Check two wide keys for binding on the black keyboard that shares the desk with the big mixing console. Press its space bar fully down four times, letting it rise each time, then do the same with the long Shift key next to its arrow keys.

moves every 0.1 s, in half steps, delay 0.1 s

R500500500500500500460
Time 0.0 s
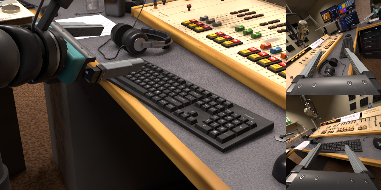C526 R490549394554523581570542442080e404557379 L449539532581511442442530424080e341564572

R501506514496500501460
R503516536490502502460
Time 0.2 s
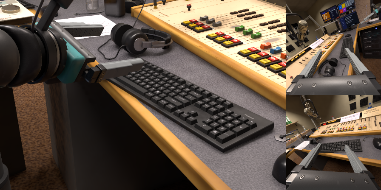C526 R490549394554523581570542442075e404557379 L449539532581511442442530424080e341564572

R503526560483502505460
R504530583475504507460
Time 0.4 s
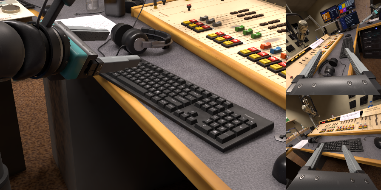C526 R490552399554528579569540439057e402558380 L449539532581511442442530424080e341564572

R504530595473504507460
R504530597473504507460
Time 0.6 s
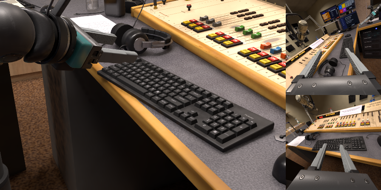C526 R491555409554537575567535434039e399559380 L449539532581511442442530424080e341564572

R504532595471504508466
R503532593471502508500
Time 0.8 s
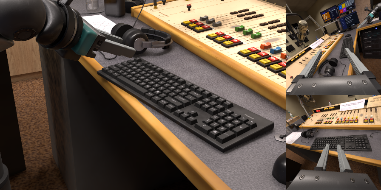C526 R491559420554547570565530430021e397559380 L449539532581511442442530424080e341564572

R503536593473502507500
R503544589473504507500
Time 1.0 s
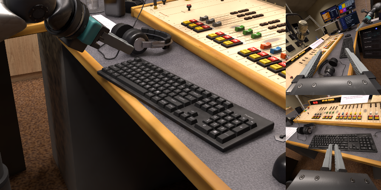C526 R492562430553556564563524426003e398556378 L449539532581511442442530424080e341564572

R502552585471504508500
R503560581471504508500
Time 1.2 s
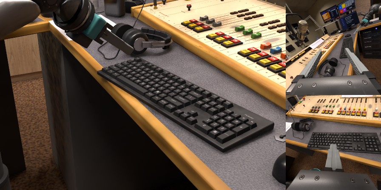C526 R492567440553564556562517423000e403553376 L449539532581511442442530424080e341564572

R503564571473504507500
R503566558475504507500
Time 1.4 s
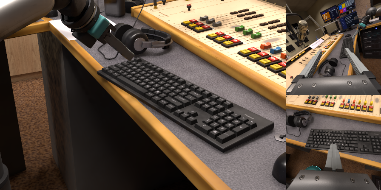C526 R492574449552571549560510421000e411548374 L449539532581511442442530424080e341564572

R502560542478504504500
R503546526484504503500
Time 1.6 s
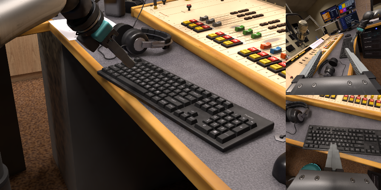C526 R492581455550576541559504420000e422543374 L449539532581511442442530424080e341564572

R502528512490502502500
hold
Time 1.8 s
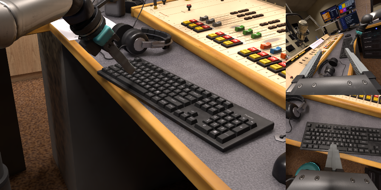C526 R493586458550578537558500419000e430537376 L449539532581511442442530424080e341564572

hold
R500504500e504492499
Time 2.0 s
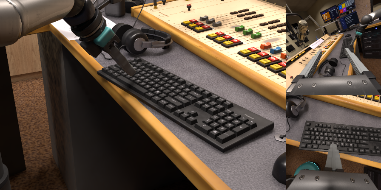C526 R493586458550579536558500419000e432536376 L449539532581511442442530424080e341564572

R504514501500500502500e511488502
R509522502e511496504
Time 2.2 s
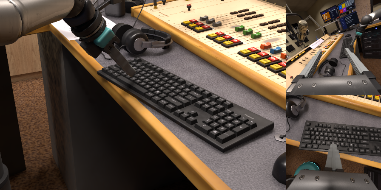C526 R493587458550579536558500419000e432535376 L449539532581511442442530424080e341564572

R507522503
R500522500
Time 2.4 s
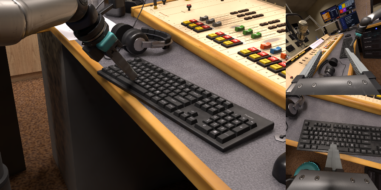C526 R494590458550579536558500419000e434535376 L449539532581511442442530424080e341564572

R498516498
R498512498
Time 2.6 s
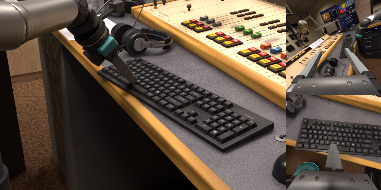C526 R494592458550579536558500419000e434536377 L449539532581511442442530424080e341564572

R498514498
R498514498
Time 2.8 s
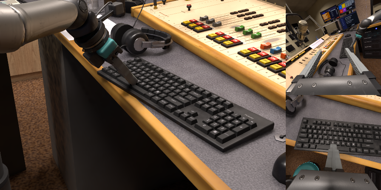C526 R494592458550578536558500419000e433537377 L449539532581511442442530424080e341564572

hold
hold
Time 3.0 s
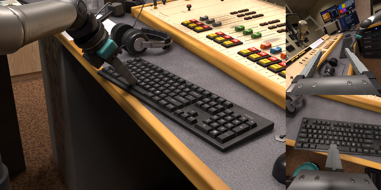C526 R494592458551578537558500419000e433538377 L449539532581511442442530424080e341564572

R500496498
R500482500
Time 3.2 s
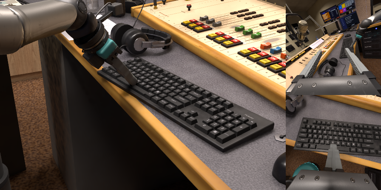C526 R494592458551578536558500419000e433538377 L449539532581511442442530424080e341564572

R500490500
R498508500
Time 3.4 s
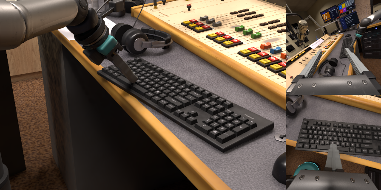C526 R494590458550579536558500419000e433536377 L449539532581511442442530424080e341564572

R498516498
R500512498
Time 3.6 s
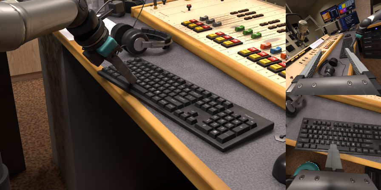C526 R494592458550579536558500419000e433537377 L449539532581511442442530424080e341564572

R498510498
hold
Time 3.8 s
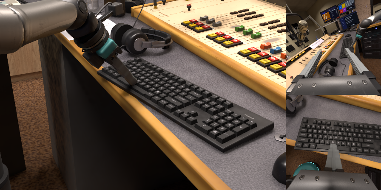C526 R494592458550578536558500419000e433537377 L449539532581511442442530424080e341564572

R500494500e508488500
R502482500
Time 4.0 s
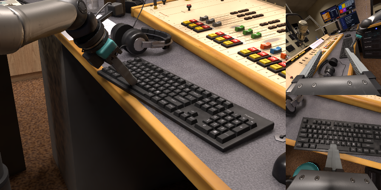C526 R494592458550578536558500419000e433538377 L449539532581511442442530424080e341564572

R502492500
R498510500
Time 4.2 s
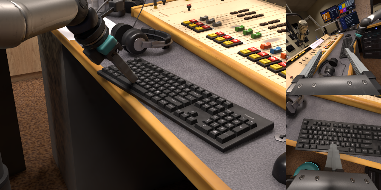C526 R494590458550579536558500419000e434535377 L449539532581511442442530424080e341564573

R498514500
R498512498
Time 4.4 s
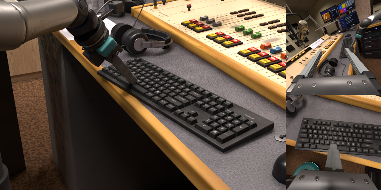C526 R494592458550579536558500419000e434536377 L449539532581511442442530424080e341564573

R498512498
R498508498
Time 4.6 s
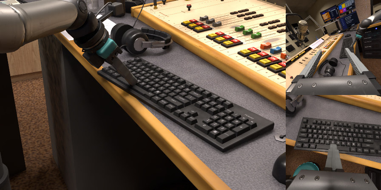C526 R494592458550578536558500419000e433537377 L449539532581511442442530424080e341564573

R500494500
R502482500
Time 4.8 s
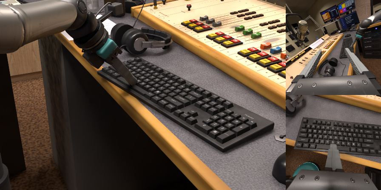C526 R494592458550578536558500419000e433537377 L449539532581511442442530424080e341564573

R502492500
R498510500
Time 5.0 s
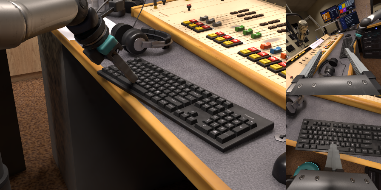C526 R494590458550579536558500419000e434536377 L449539532581511442442530424080e341564573

R498514500
R498512498
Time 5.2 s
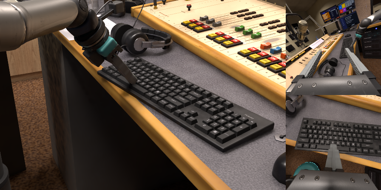C526 R494592458550579536558500419000e433536377 L449539532581511442442530424080e341564573

R498512498
R498510498
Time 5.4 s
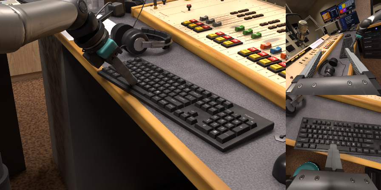C526 R494592458550578536558500419000e433537377 L449539532581511442442530424080e341564573

hold
hold
R500496500
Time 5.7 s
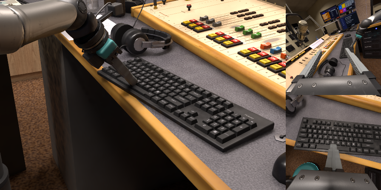C526 R494592458551578536558500419000e433537377 L449539532581511442442530424080e341564573

R504482497
R521472480500502500500
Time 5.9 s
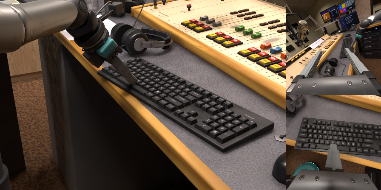C526 R494591458550579536558500419000e433537377 L449539532581511442442530424080e341564573

R540472462
R553480445502500498500
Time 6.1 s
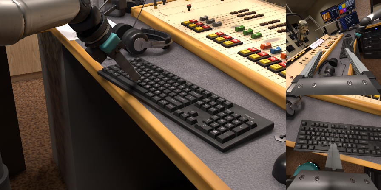C526 R497588455550579536558500418000e433534376 L449539532581511442442530424080e341564572

R563488435
R564500431502500498500
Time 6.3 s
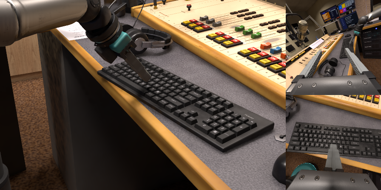C526 R503587449551578536558501418000e431534375 L449539532581511442442530424080e341564573

R563506435502500498500
R549510448e504490499
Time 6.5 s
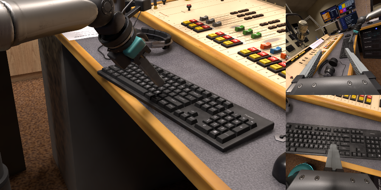C526 R510587441551578537558501418000e429535374 L449539532581511442442530424080e341564573

R534508465500500498500e508488500
R517506483500500498500e502496500
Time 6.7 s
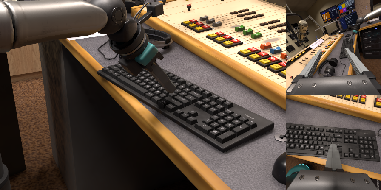C526 R515588436551577537558501419000e430534375 L449539532581511442442530424080e341564572

hold
hold
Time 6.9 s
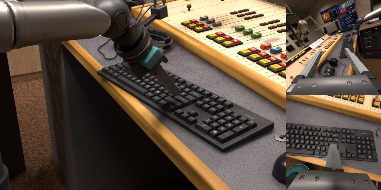C526 R516588435552577538558501419000e430534375 L449539532581511442442530424080e341564572

hold
hold
R498514500
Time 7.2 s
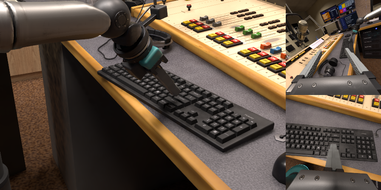C526 R516588435552577538558500419000e430534375 L449539532581511442442530424080e341564572

R498524500500500498500
R498520498
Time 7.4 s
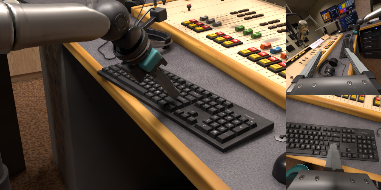C526 R516590435552577537558500419000e430534375 L449539532581511442442530424080e341564572

R497514496
R497514496
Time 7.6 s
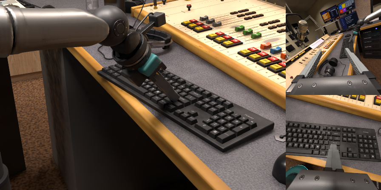C526 R516592435553576538558500419000e430535375 L449539532581511442442530424080e341564572

R498514498
hold
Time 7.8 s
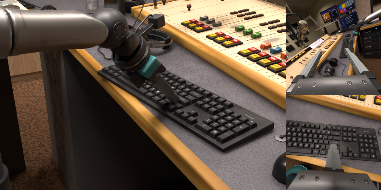C526 R516592435553576538558500419000e429535375 L449539532581511442442530424080e341564572

hold
R500496500
R500482502
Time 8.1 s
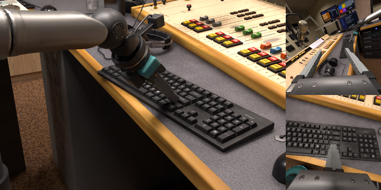C526 R516592435553576538558499419000e429535375 L449539532581511442442530424080e341564572

R500488502
R500508500
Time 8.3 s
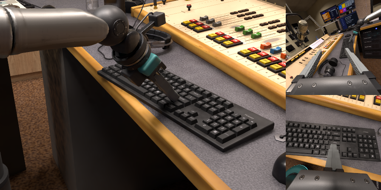C526 R516591435553576537558500419000e429535375 L449539532581511442442530424080e341564572

R500514498e502496500
R500512498e502494500
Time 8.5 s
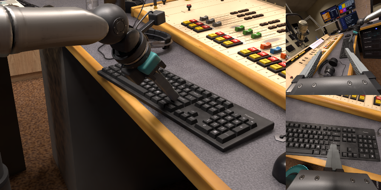C526 R516591435552577537558500419000e430535375 L449539532581511442442530424080e341564572

R497512496
hold
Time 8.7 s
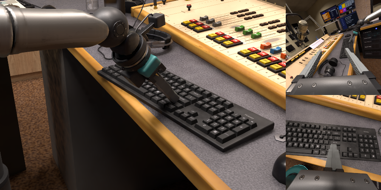C526 R516592435553576538558500419000e430534375 L449539532581511442442530424080e341564572

R500496498
R502482500
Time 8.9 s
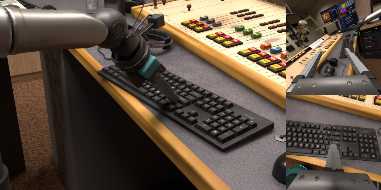C526 R516592435553576538558500419000e429534375 L449539533581511442442530424080e341564572

R502490502
R500508500
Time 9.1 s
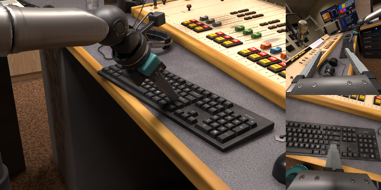C526 R516591435552576537558500419000e430534374 L449539532581511442442530424080e341564572

R498514498
R498512498
